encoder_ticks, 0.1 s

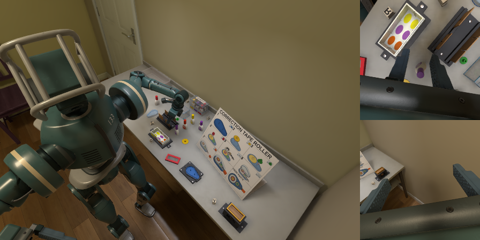R joints 11 84 39 128 -82 69 6, 398 -308 553, 83 38 -40, 49 -85 22, 110. L joints -65 42 55 129 74 -108 10, 86 447 131, -32 -17 -93, -23 97 -10, 37. Torso joints 470. Base. Camera 617 -203 1020, -39 56 -73, 82 57 0
2178,3005,2492,3505,1113,2838,2114,110,1313,2520,2673,3517,2885,817,2166,37,470,0,0,2048

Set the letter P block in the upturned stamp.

2178,3005,2493,3504,1113,2838,2114,110,1290,2455,2643,3564,2773,812,2055,37,469,0,0,2048
